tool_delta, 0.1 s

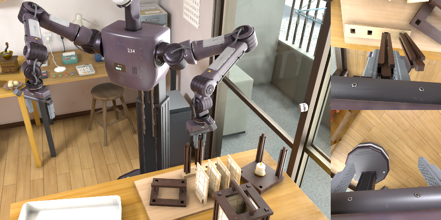R -551 803 1262, 0 100 0, -90 0 43, 110. L 141 906 1162, -1 100 0, -93 -1 -37, 21. Base. Camera 1879, 0 53 85, 100 1 0

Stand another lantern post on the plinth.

R499501500500500500500 L506475467500500496491 B500500500
